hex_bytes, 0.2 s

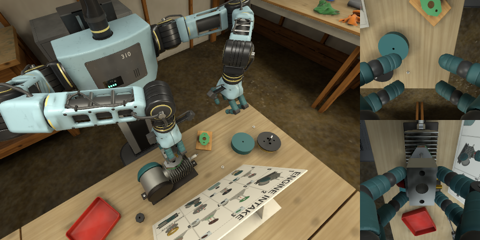R -65 502 270, 0 100 0, 54 0 -84, 31, tips 19 -23 130, 19 24 130, -19 24 131, -19 -23 130. L 134 507 437, 0 100 0, -54 0 84, 37, tips 18 27 111, 19 -27 111, -19 -26 111, -19 26 111. Base. Camera 723, -5 79 61, 100 7 0

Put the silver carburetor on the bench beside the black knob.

7FD7FC799800800800DAB800800800800800800800800800800800800800800800800800800AB6800800800800800800800800800800800800800800800
